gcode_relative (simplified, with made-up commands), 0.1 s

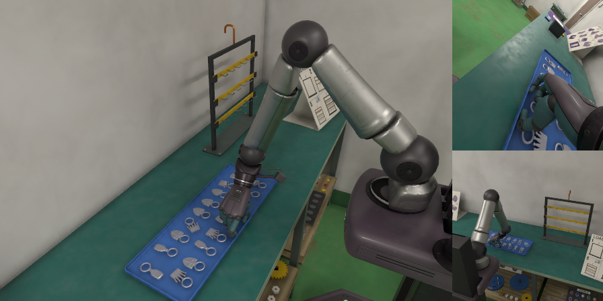R 435 108 786, 0 0 -100, 2 100 0, 27, tips 17 18 106, 16 75 108, 6 44 74, -10 40 66, -21 39 60. Base. Camera 148 719 1496, 40 -74 -54, -89 -46 -1

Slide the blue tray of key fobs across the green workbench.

G91 G1 X1.0 Y-2.4 Z5.6 A-1.1 B-1.1 C0.5 S23.3
M100 (thumb) -0.7 2.0 0.0
M100 (index) 0.5 -2.7 -0.5
